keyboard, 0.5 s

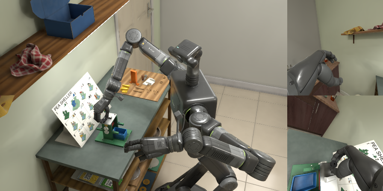R -279 1217 1415, 0 100 1, -79 1 -61, 18, tips 15 30 124, 24 63 125, 6 64 125, -10 42 56, -22 41 51. L -62 875 848, -67 65 35, 73 50 47, 61, tips 15 -8 124, 24 -85 125, 6 -85 125, -10 -40 66, -21 -39 59. Base. Camera 1382, -2 59 80, 100 3 0

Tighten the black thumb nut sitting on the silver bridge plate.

R> a1 r1 s1 e36 x1 thumb -1 -7 2 index 1 4 1 middle 0 4 1 ring 0 0 1 L> s1
